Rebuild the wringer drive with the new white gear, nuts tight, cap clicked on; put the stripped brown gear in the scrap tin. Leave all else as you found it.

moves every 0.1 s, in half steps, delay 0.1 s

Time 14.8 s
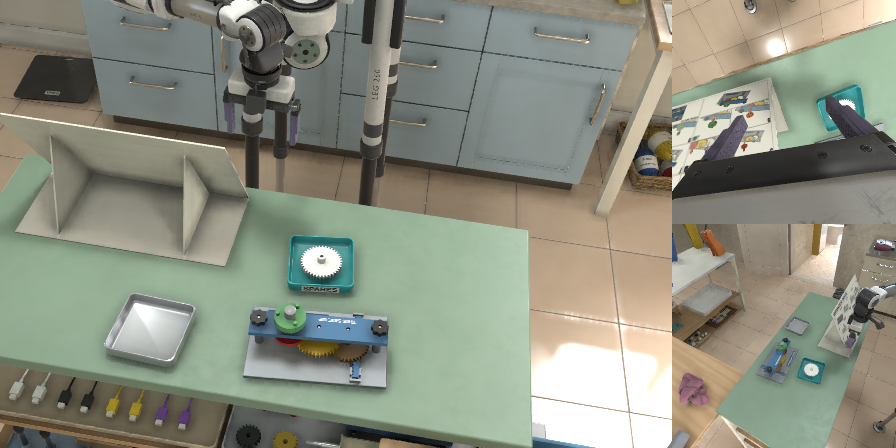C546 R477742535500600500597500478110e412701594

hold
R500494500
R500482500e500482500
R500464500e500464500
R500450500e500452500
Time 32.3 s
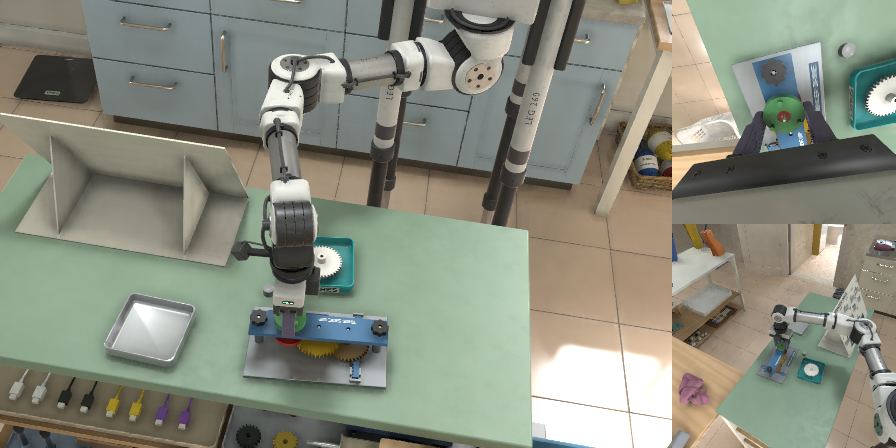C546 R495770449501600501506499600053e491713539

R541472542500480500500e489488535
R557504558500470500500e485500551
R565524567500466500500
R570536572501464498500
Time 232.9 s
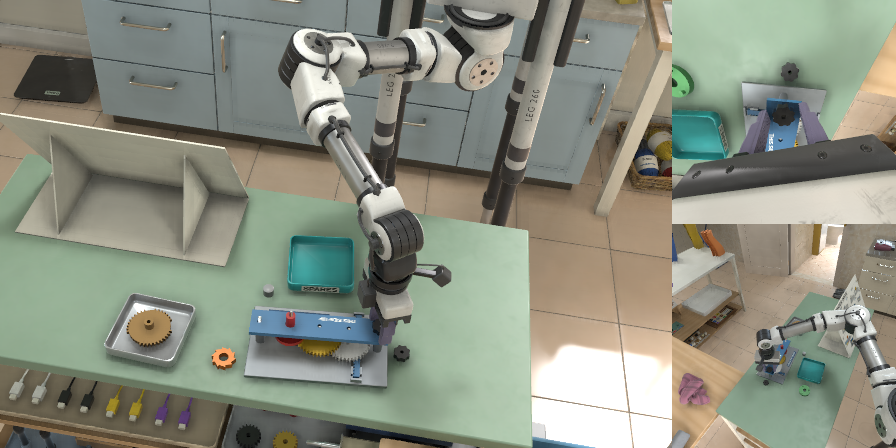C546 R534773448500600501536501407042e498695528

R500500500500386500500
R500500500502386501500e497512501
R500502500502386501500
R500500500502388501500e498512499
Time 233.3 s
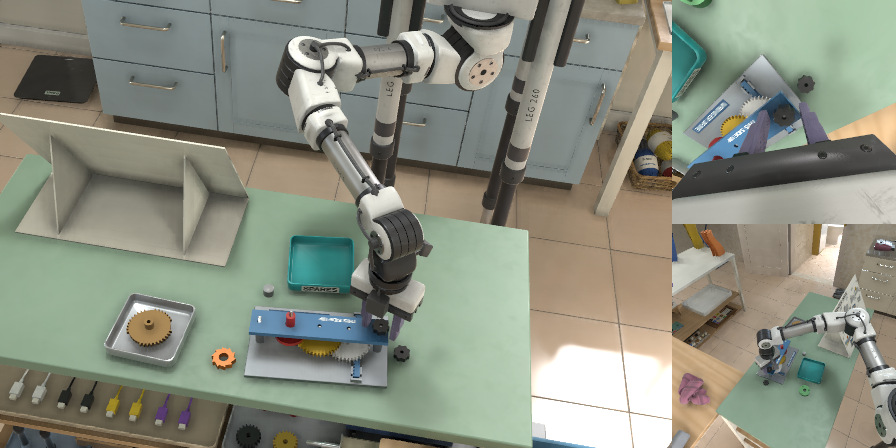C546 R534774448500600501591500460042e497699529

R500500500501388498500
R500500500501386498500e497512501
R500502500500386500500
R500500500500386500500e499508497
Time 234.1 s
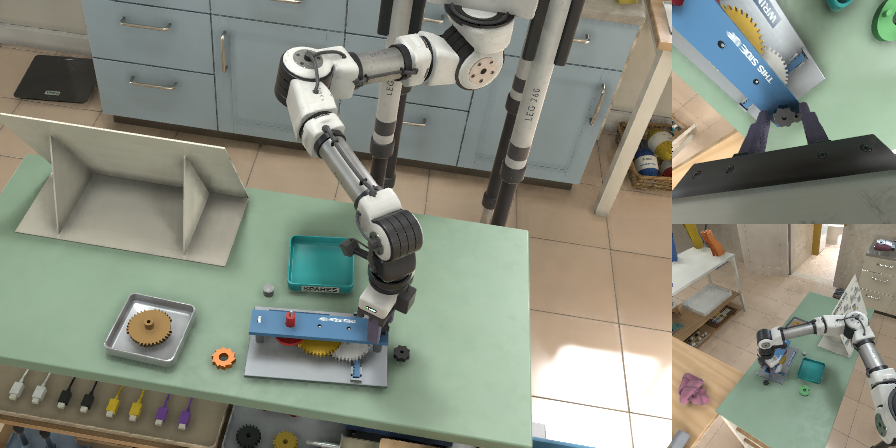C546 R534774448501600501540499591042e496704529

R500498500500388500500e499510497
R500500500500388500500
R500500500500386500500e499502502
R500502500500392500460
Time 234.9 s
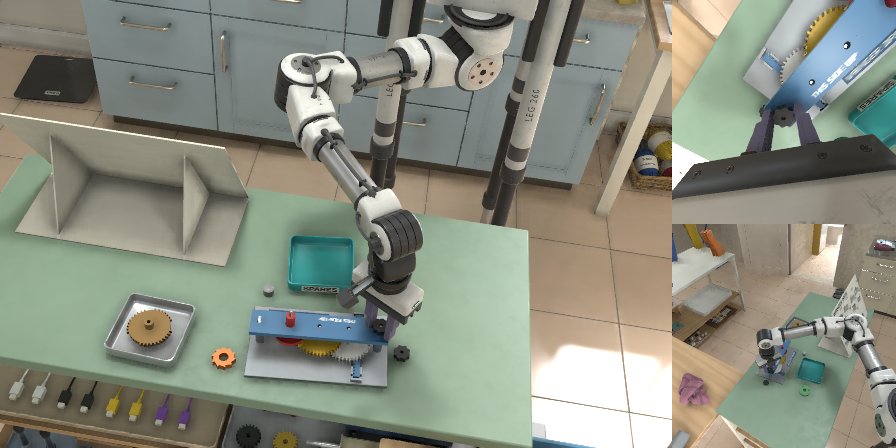C546 R534773448500600500423500564027e495707529

hold
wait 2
R499500502500542500500e502494497
R499500502500584500500
R499500502500610500500e502486501
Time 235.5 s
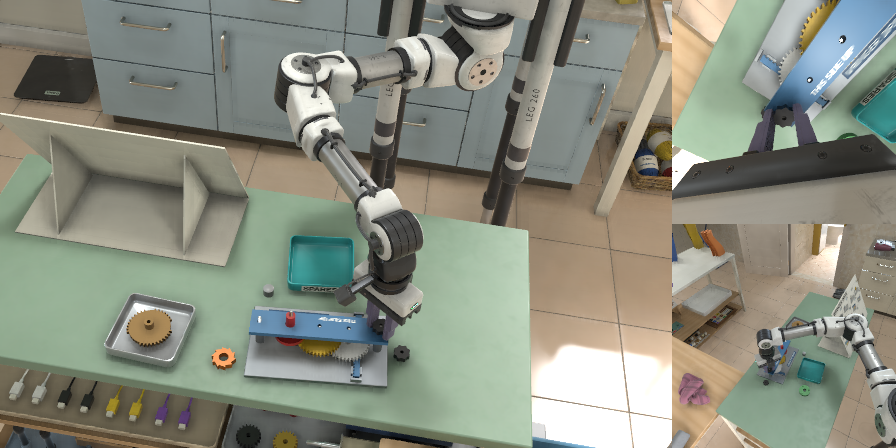C546 R534773448500600500436500576026e495707529

R500500500500612500500
R500500500500612500500
R500500500500612500500e502492497
R500500500500610500500
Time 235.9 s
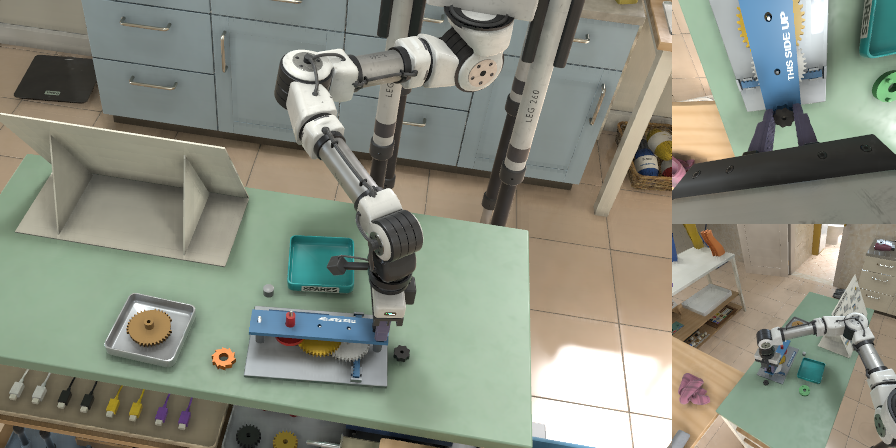C546 R534774448501600501507499600026e496705529

R500500500500610500500e502482501
R500500500499610502500
R500500500499612502500
R500500500499612502500e503488499
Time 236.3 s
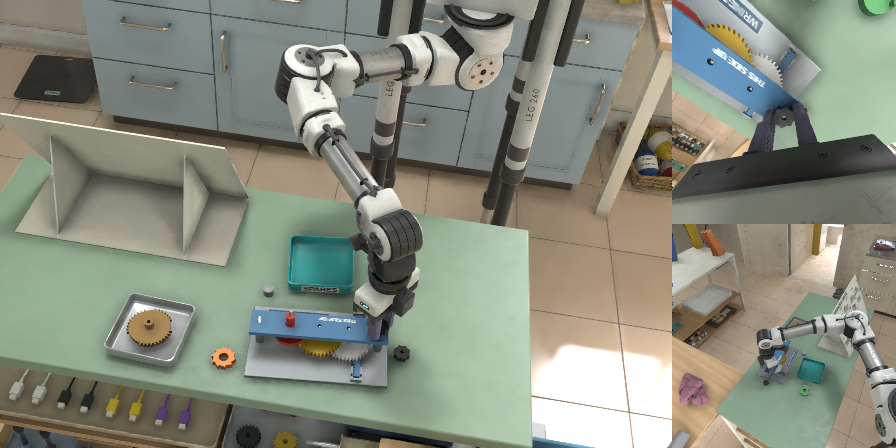C546 R534774448501600501574499568026e496703529

R498500499499612502500
R498500499499610502500e505484496
R498500499499610502500
R498500499499610502500e504478500
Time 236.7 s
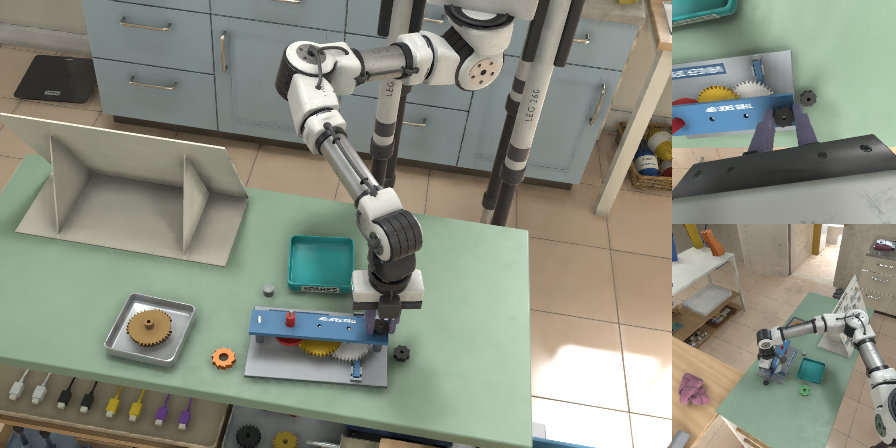C546 R534774448501600501600499497026e496701529

R498500499499612502500
R498500499499612502500e505480498
R498500499499612502500
R498500499499610502500e506478497
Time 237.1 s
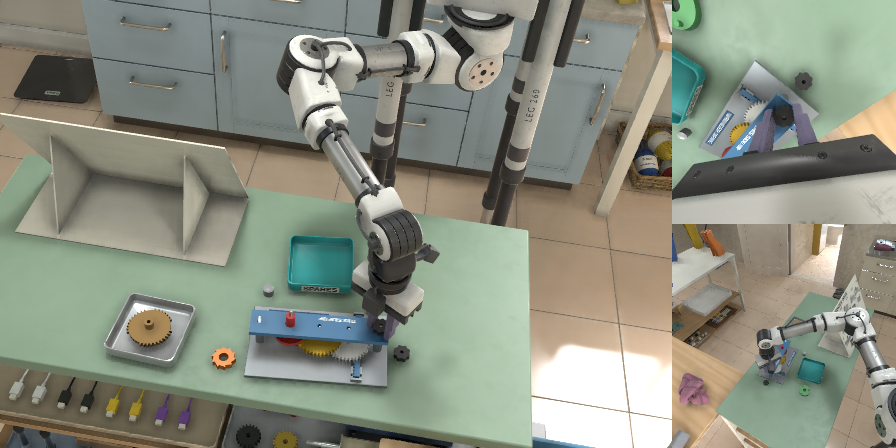C546 R534774448501600501570500429026e497698528

R498500499499608502500
R498500499499590502500
R498500499499572502500e505484498
R498500499499560502500
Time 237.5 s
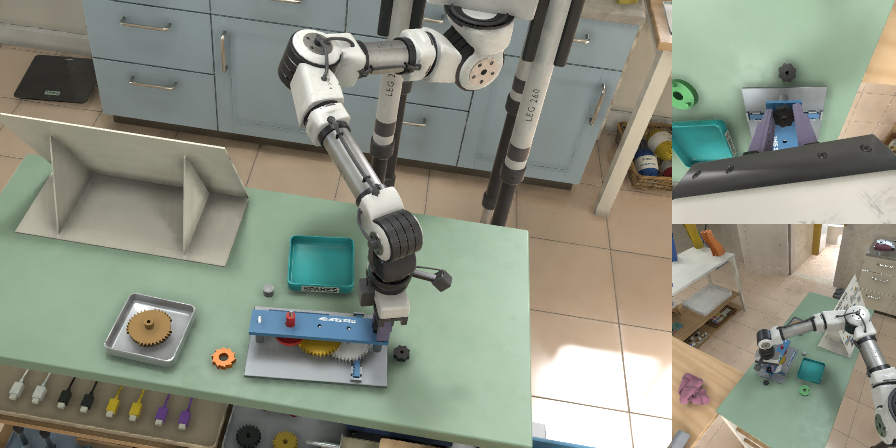C546 R534774448501600501510501400026e498695528

R498500499499558502500
R498498499499558502500
R498498499499558502500e505484498
R498498499499558502500
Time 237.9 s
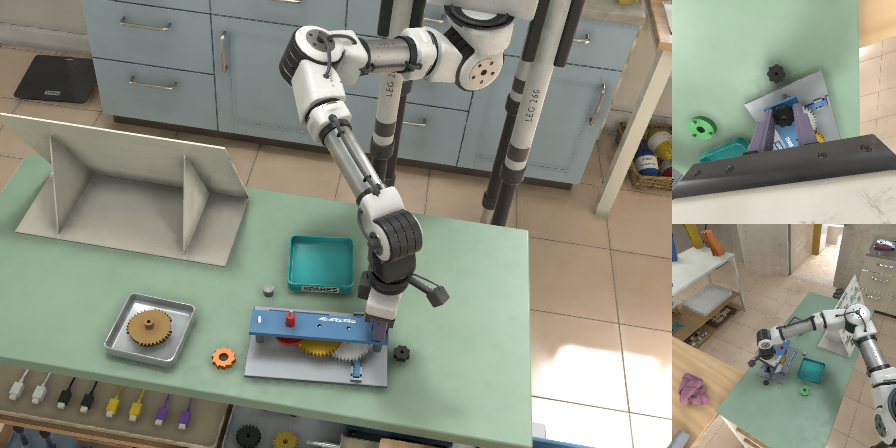C546 R534774448501600501470501405026e499693528

R498498499499556502500
R498498499499538502500
R498498499499518502500
hold
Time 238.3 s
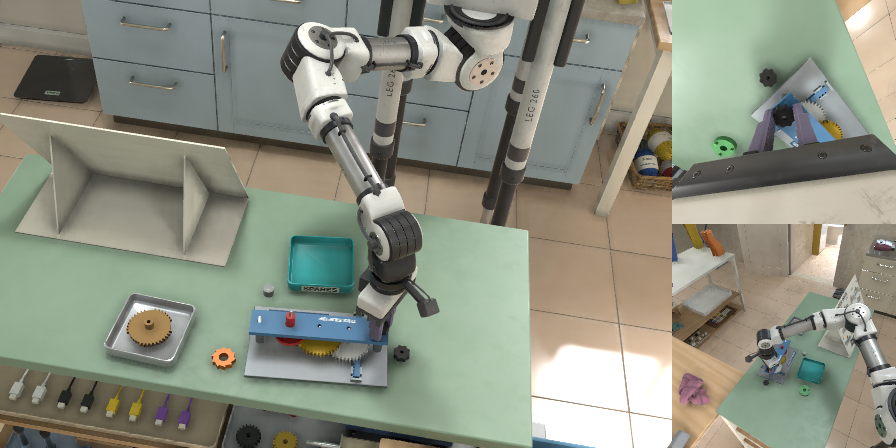C546 R534774448501600501444502417026e499691528

hold
R498498499499502502516
hold
hold
hold
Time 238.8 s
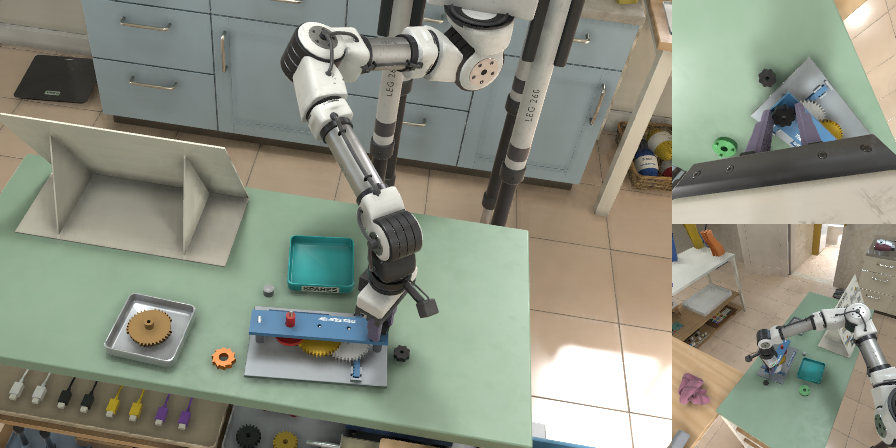C546 R534774448501600501443501418039e499691528

hold
hold
hold
R502482501
R502464501500494500506e504478505
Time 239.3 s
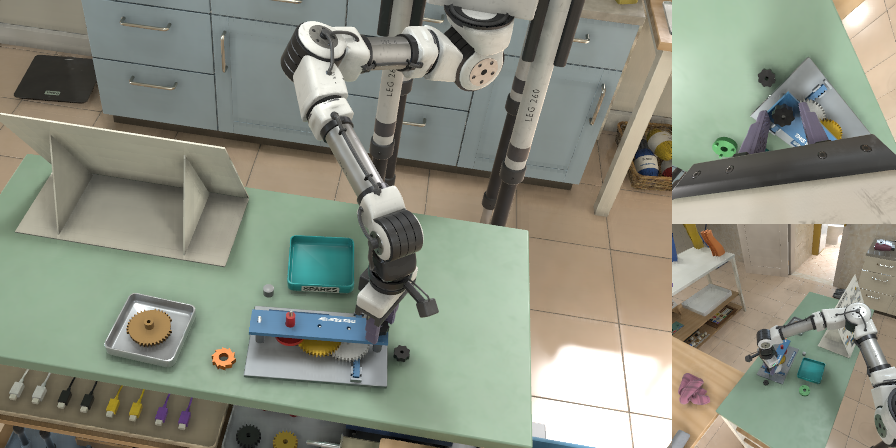C546 R534773448500600501442501418042e499691528

R504458500500464500500e504480505
R507470499502430501500e501496503
R510484499502406501500e497514498
R511492497501398498500e495518497
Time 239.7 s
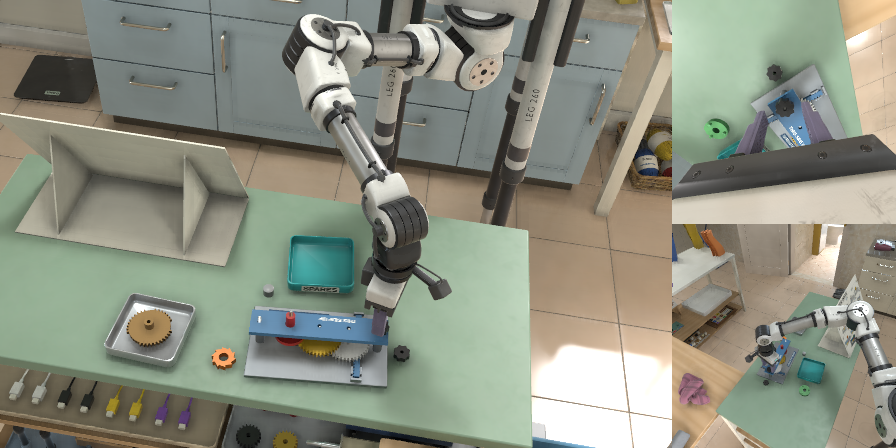C546 R535766448500600501470501404048e500688529

R512498500501394498500e495520497
R510500499500394500500e496522495
R510502499502394501500e497522494
R513502498502396501500e498522492
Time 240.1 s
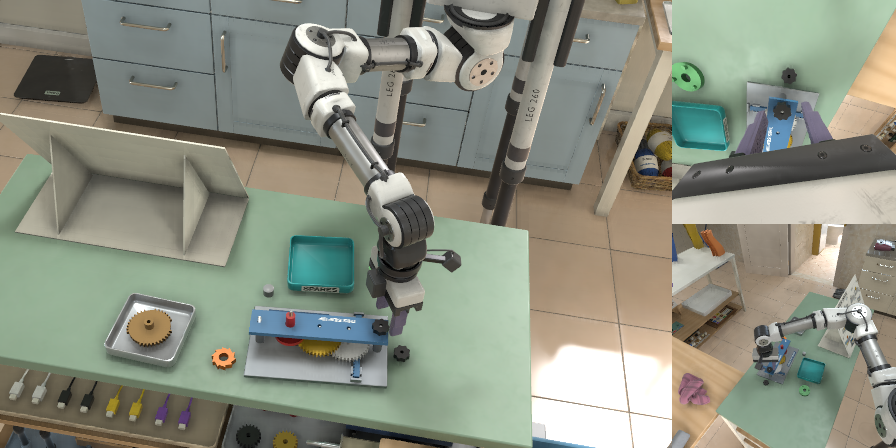C546 R537766447500600500542500409048e499692528

R511504497500396500500e499518493
R513504498501394498500e498518495
R510504499500394500500e498518495
R510504499500394500500e498518495
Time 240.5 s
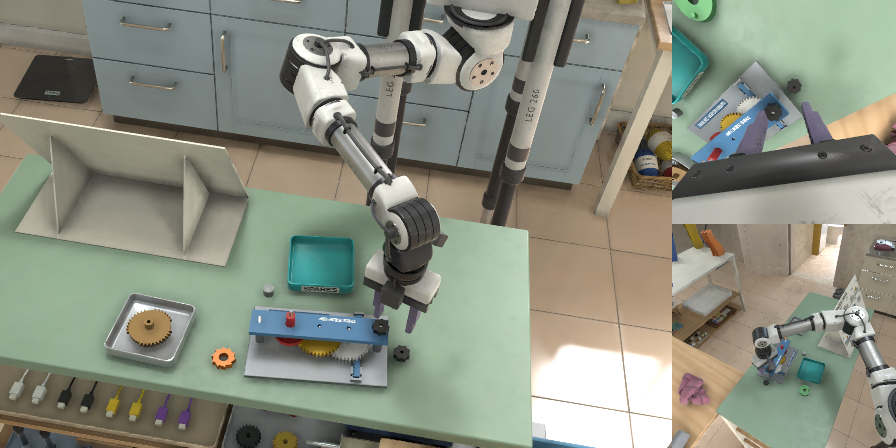C546 R539766447501600501592500460048e498696527

R510506499500396500500e499520493
R511504497500396500500e502514492
R511506497500394500500e502512492
R510506499502394501500
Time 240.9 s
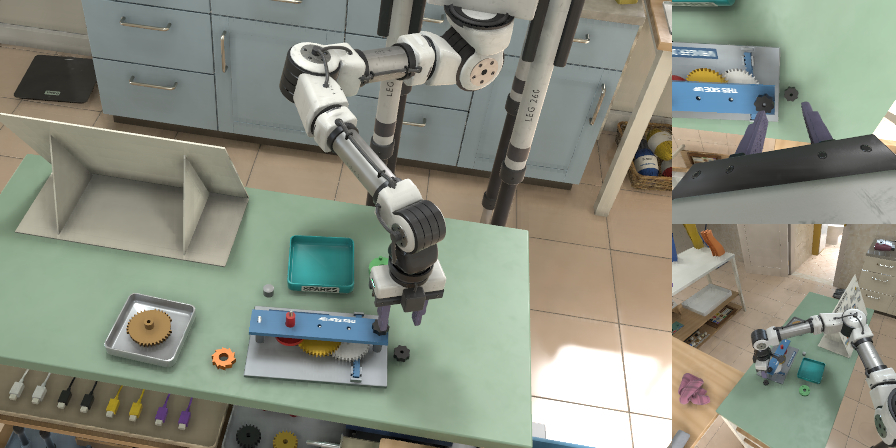C546 R541767447501600500595499531048e498699526

R510508499502396501500
R510514499500396500500e501518494
R511532497500398500500e499526493
R510548499500404500500e500532491
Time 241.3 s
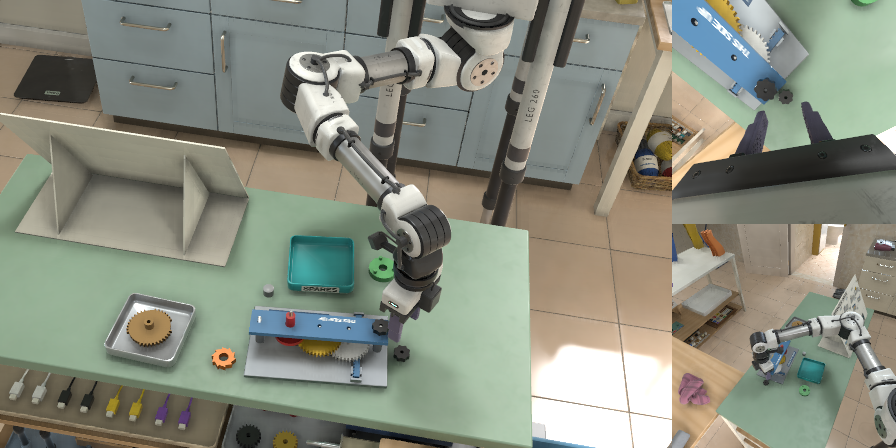C546 R543770446500600501551499586048e498703524

R508562498500424500500e500538491
R503564499500450500500e501534494
R501544498500476500500
R500524500
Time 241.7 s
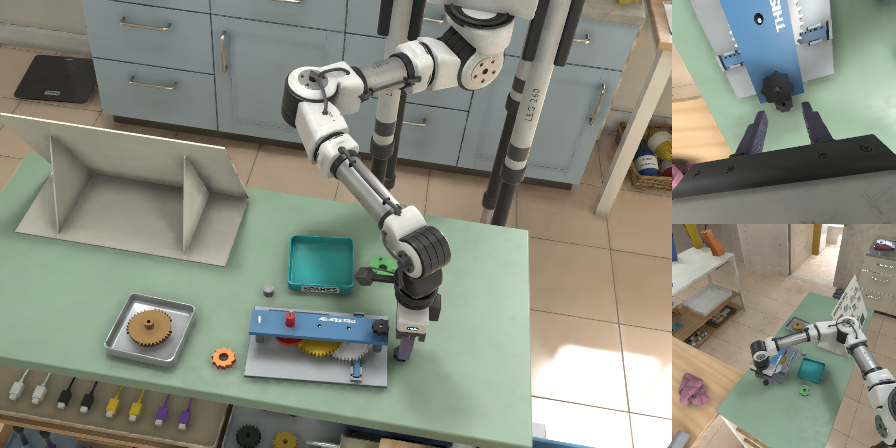C546 R545781446500600501506499600048e499710523

R500508500
hold
hold
hold
R500524500500506500500
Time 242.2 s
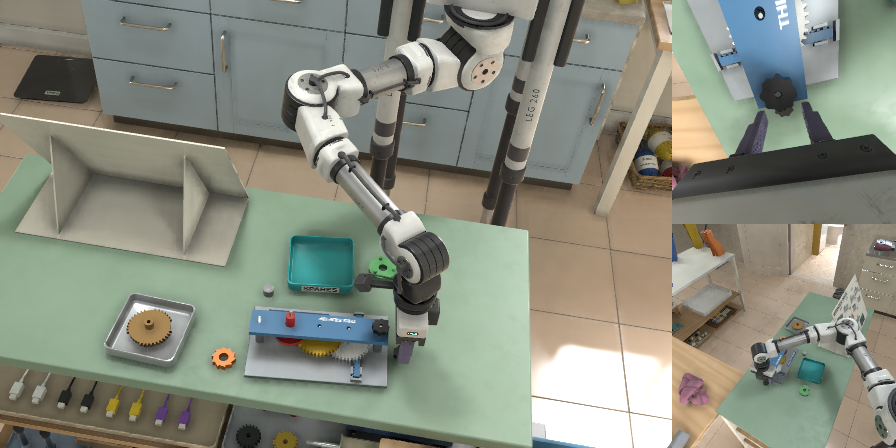C546 R545783446500600501505499600048e499711522

R499544502500512500500
R499542502
R500518500
R500504500
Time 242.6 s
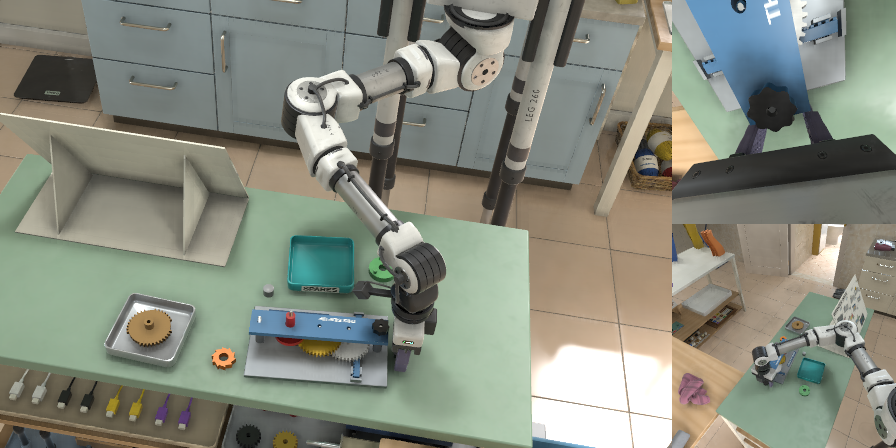C546 R545789446501600501510499599048e499715522

hold
R500500500500500500460
R500500500500500500460
R500500500500500500460
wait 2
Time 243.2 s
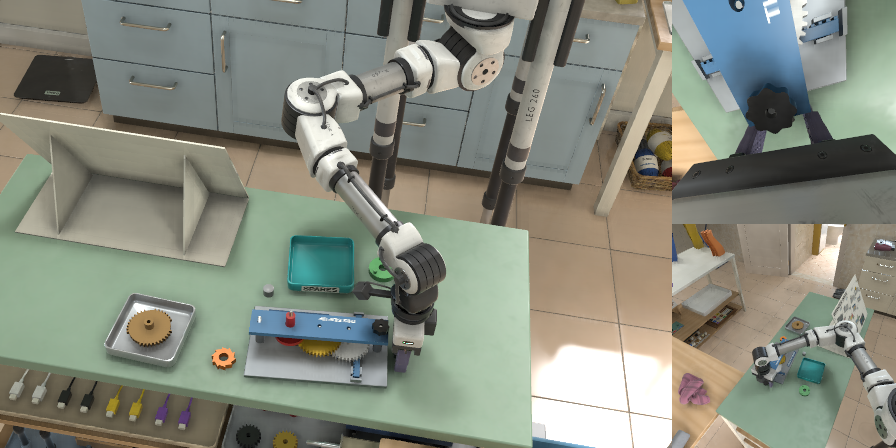C546 R545790446500600501510499599048e499715522

R500500500500500500463
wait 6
R500500500500500500522
hold
hold
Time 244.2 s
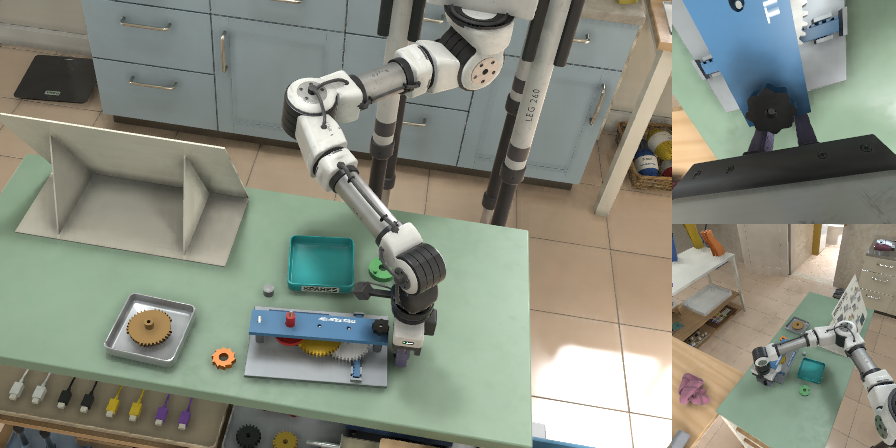C546 R545790446501600501510499599026e499715522

hold
hold
hold
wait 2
R500480500
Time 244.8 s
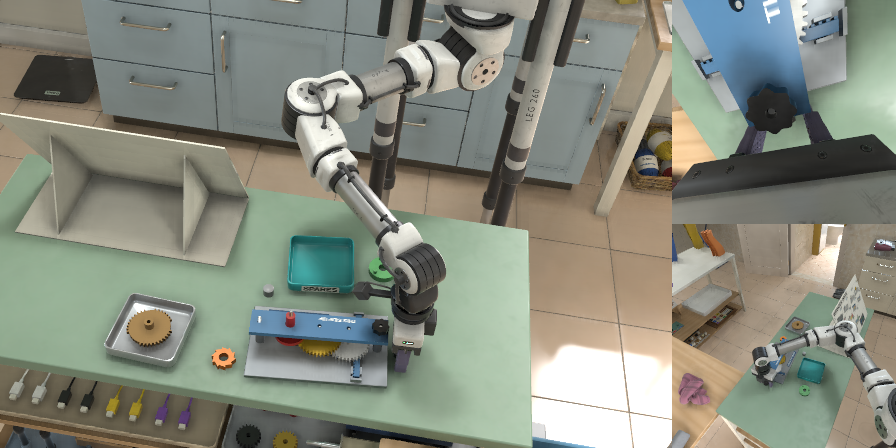C546 R545790446501600501510499599048e499715522

R500462500
R500456500e499470502
R502468501
R500486500
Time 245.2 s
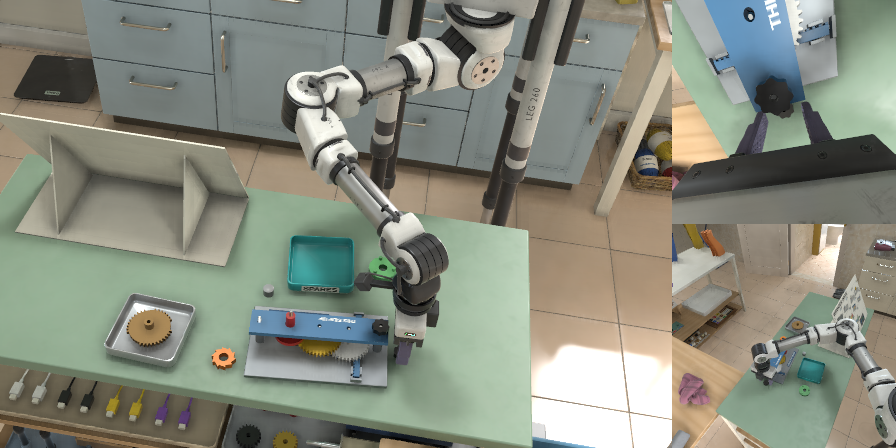C546 R545783446500600501510499599048e498712523

R500504500
hold
R500504500
R500502500
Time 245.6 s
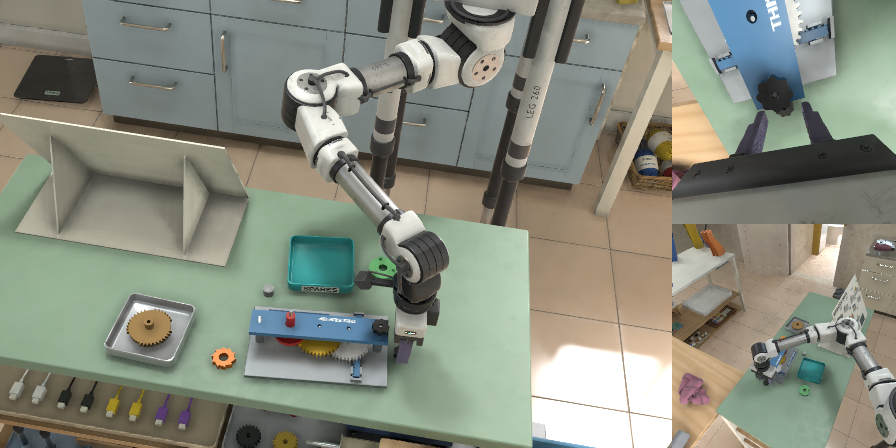C546 R545783446500600501510499599048e498711522

hold
hold
hold
R500522500
R500542500
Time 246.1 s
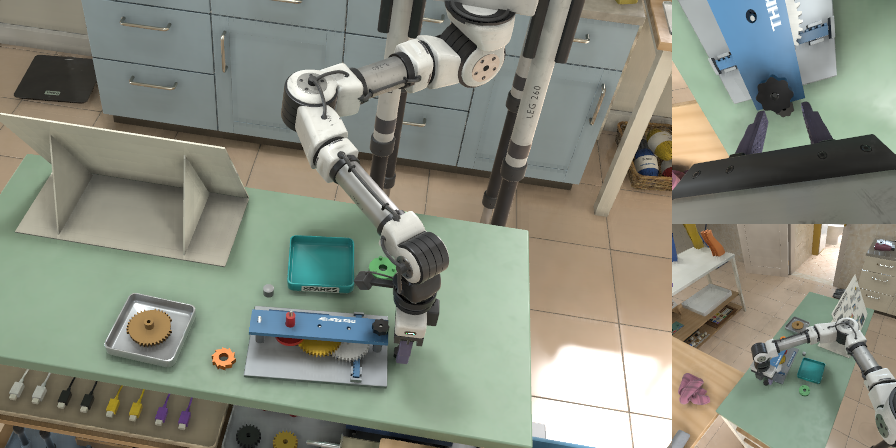C546 R545783446500600501510499599048e498711522

R502540501
R500520500
hold
R500502500
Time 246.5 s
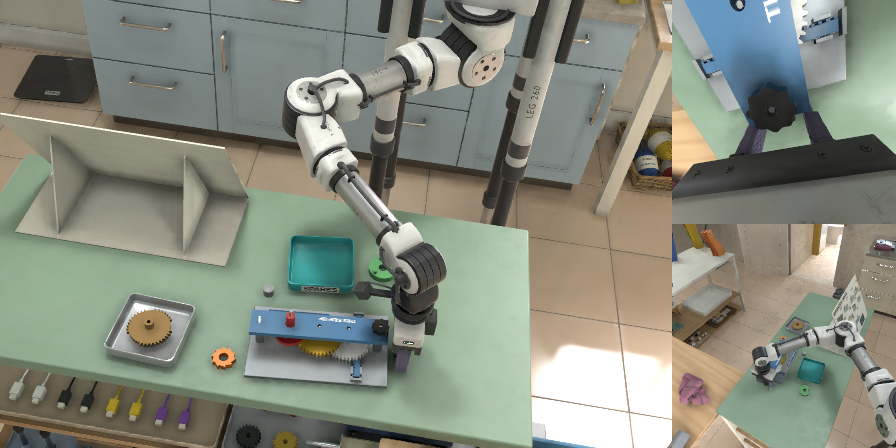C546 R545790446501600501510499599048e499715522

hold
R500500500500500500460
R500500500500500500460
R500500500500500500460
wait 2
R500500500500500500467
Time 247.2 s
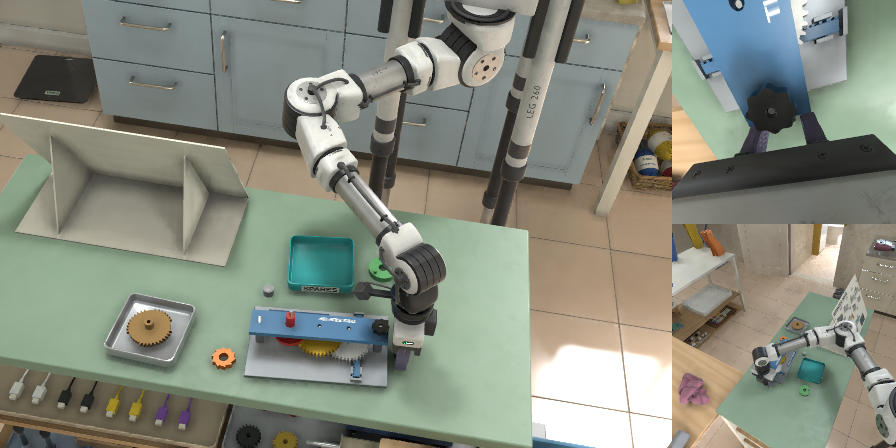C546 R545790446501600501510499599033e499715522

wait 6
R500500500500500500522
hold
hold
hold
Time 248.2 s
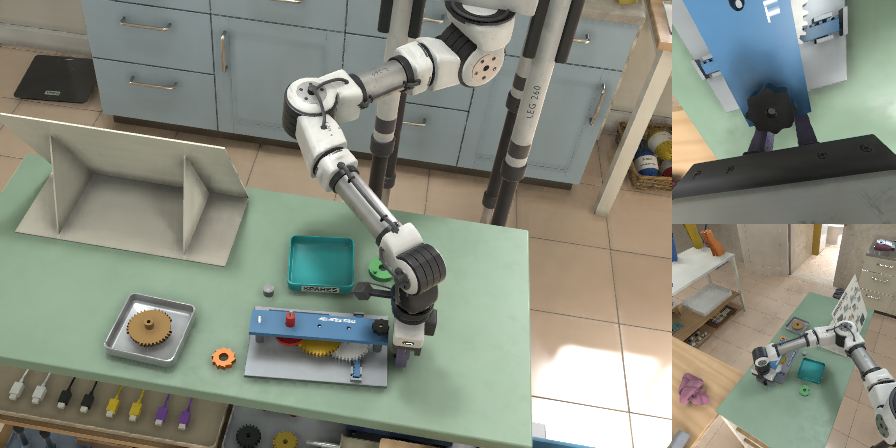C546 R545790446501600501510499599026e499715522

hold
hold
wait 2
R502480501
R502462501
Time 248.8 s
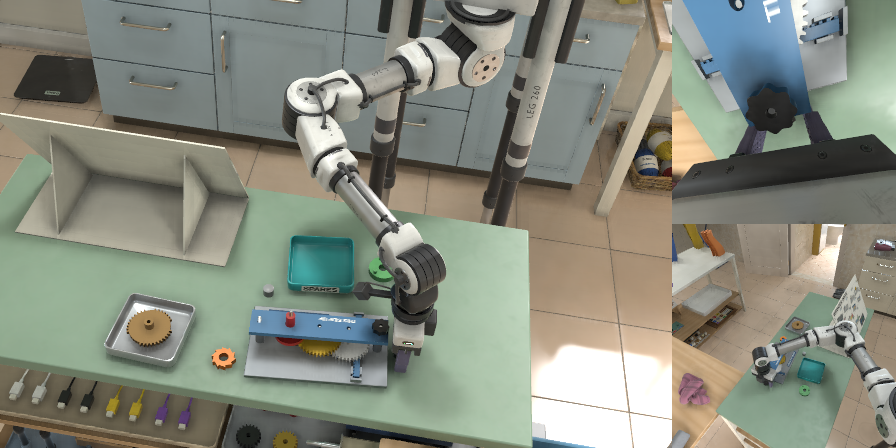C546 R545790446501600501510499599048e499715522

R500456500
R500468500
Re499486502
R500500500
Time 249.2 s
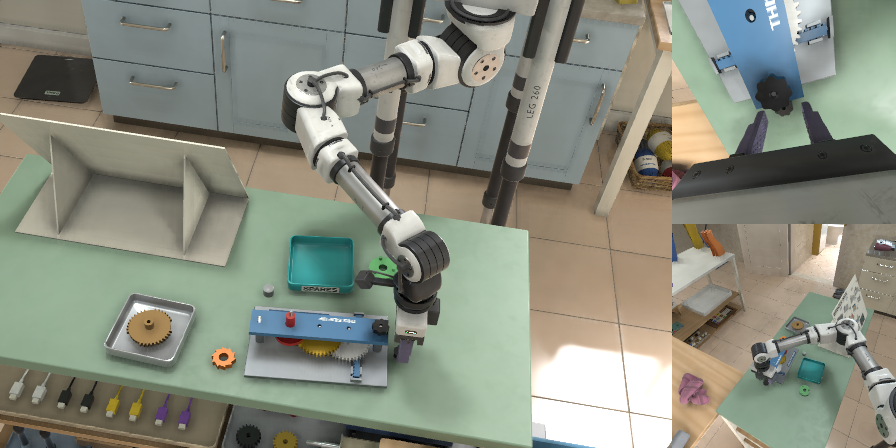C546 R545782446500600501510499599048e498712523

R500506500
hold
hold
hold
R500522500
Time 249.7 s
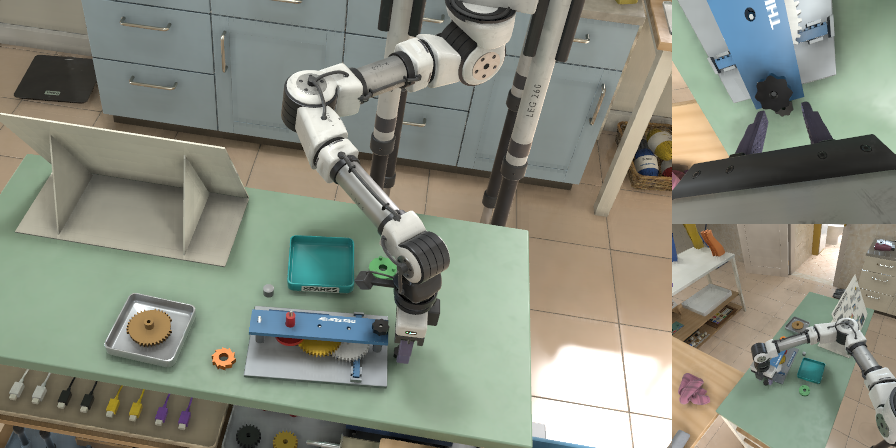C546 R545783446501600501510499599048e498711522

R498544499
R500542500
R500520500
R500504500
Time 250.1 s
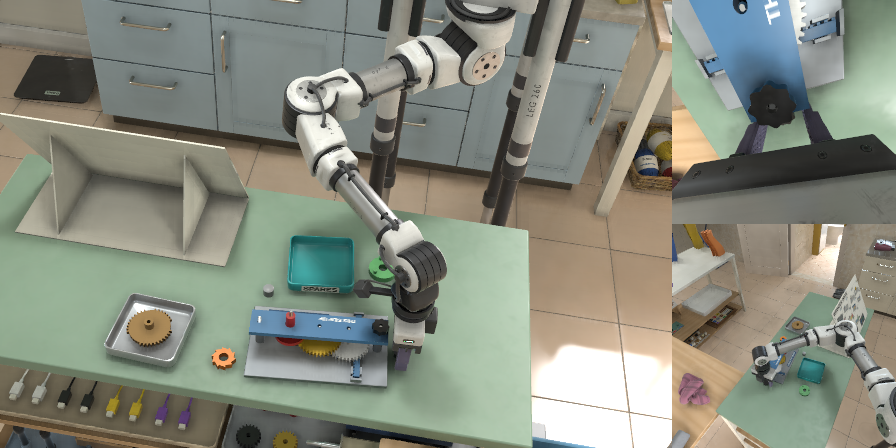C546 R545789446501600501510499599048e499715522

hold
hold
R500500500500502500460
R500500500500502500460
R500500500500500500460
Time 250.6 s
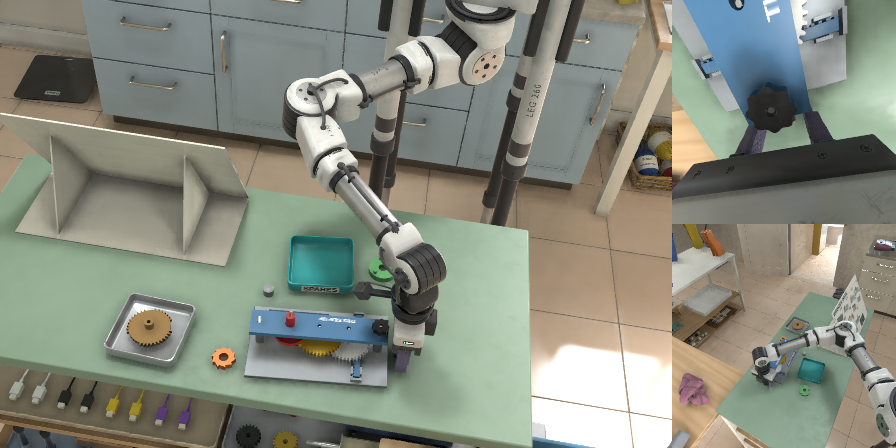C546 R545790446501600501511499599048e499715522

hold
R500500500500500500460
R500500500500500500470
hold
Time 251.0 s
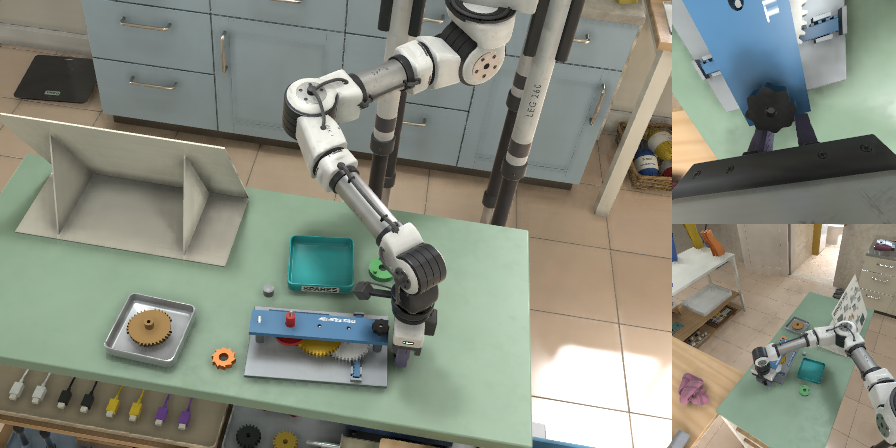C546 R545790446501600501511499599026e499715522

hold
hold
hold
R500500500500500500522
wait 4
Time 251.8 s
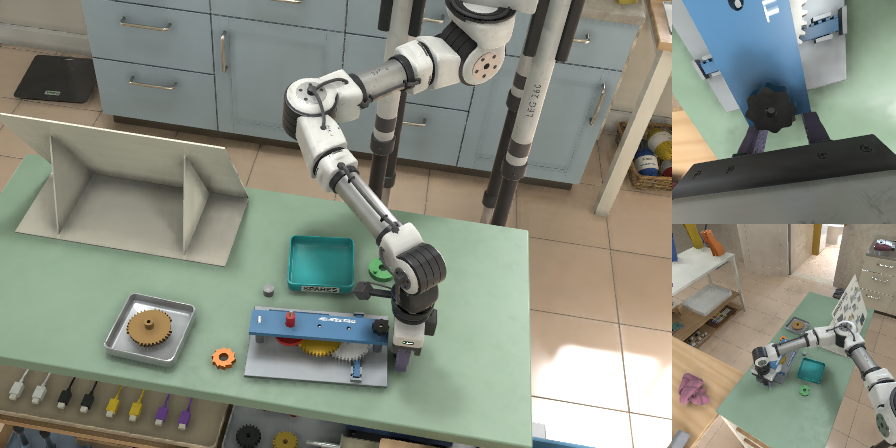C546 R545790446501600501511499599048e499715522

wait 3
R502480501
R502462501
R500456500
R500468500
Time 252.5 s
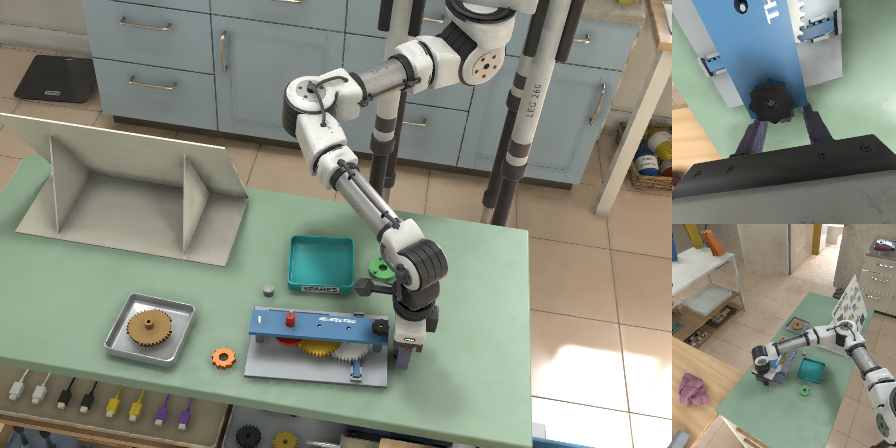C546 R545786446500600501511499599048e499714522

hold
R500500500
R500506500
R500506500
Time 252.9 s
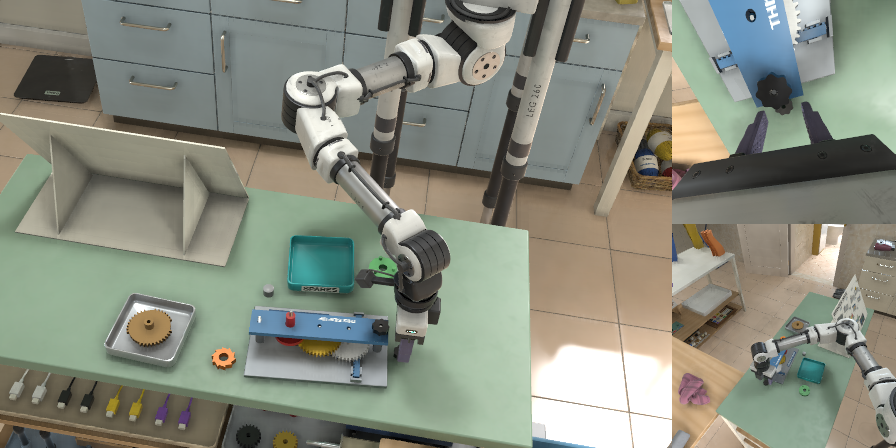C546 R545782446500600501511499599048e498712523

hold
hold
hold
R500522500e502502497
R498542499e505510496
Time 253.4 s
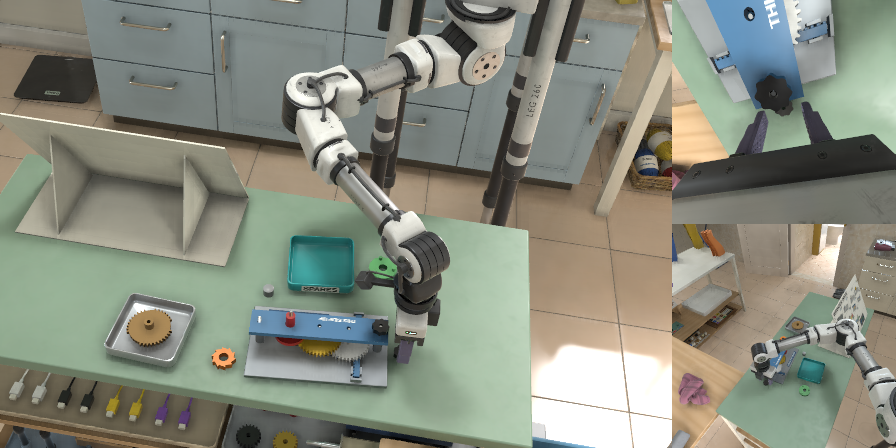C546 R545783446500600501511499599048e498713522

R498540499
R500520500
hold
hold
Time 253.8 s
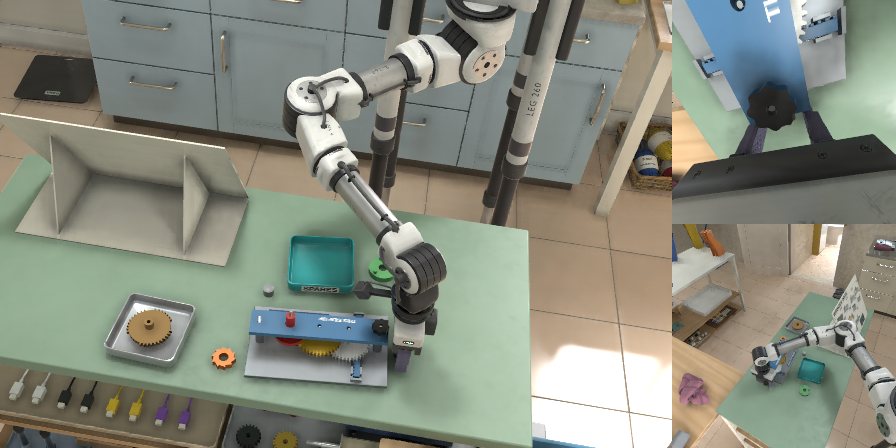C546 R545789446501600501511499599048e499715522

R500500500500500500460
R500500500500500500460
R500500500500500500460
hold
R500500500500500500462
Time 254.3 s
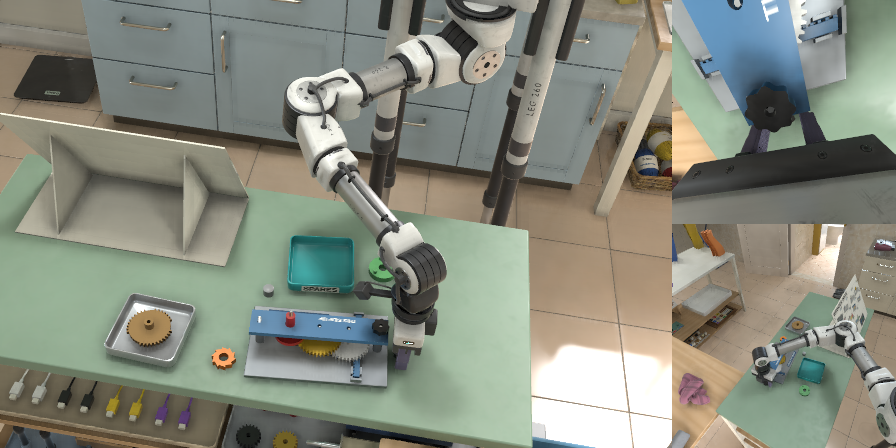C546 R545790446501600501511499599031e499715522

hold
hold
hold
R500500500500500500522
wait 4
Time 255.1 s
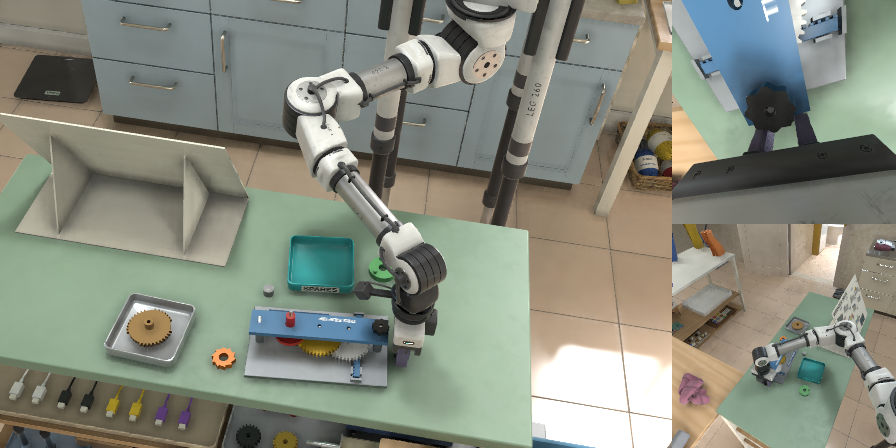C546 R545790446501600501511499599030e499715522

hold
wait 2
R500500500500498500460
R500500500500500500460
R500500500500500500460
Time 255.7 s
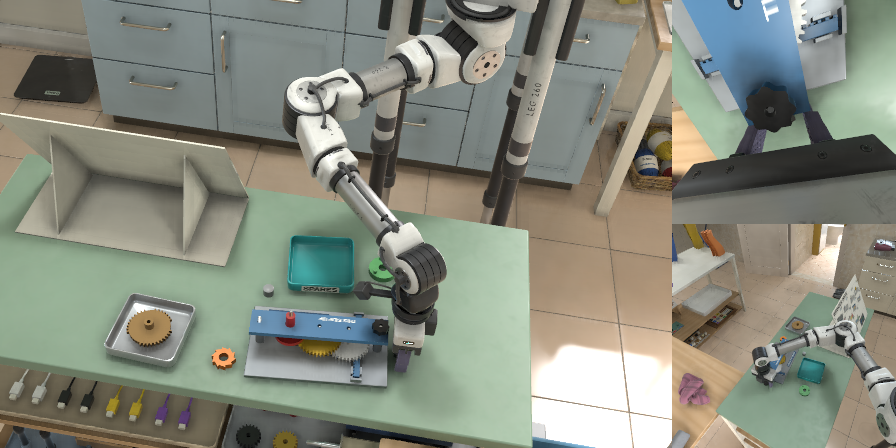C546 R545790446501600501510499599048e499715522

hold
hold
R500500500500500500466
hold
